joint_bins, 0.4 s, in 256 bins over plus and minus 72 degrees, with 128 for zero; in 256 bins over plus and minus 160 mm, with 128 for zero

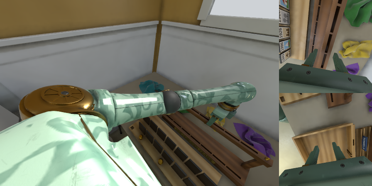R joints 100 62 -109 104 -118 89 -75, 454 -338 962, 0 0 -100, 100 2 0, 44. L joints 70 -4 -45 45 81 -123 -13, 593 51 940, -1 0 -100, 100 2 -1, 52. Torso joints 364. Base. Camera 108 65 1406, 45 58 -68, 79 -61 0

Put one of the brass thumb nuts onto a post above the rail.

128 128 128 128 128 128 128 103 116 148 126 175 161 95 191 97 128 128 128 128
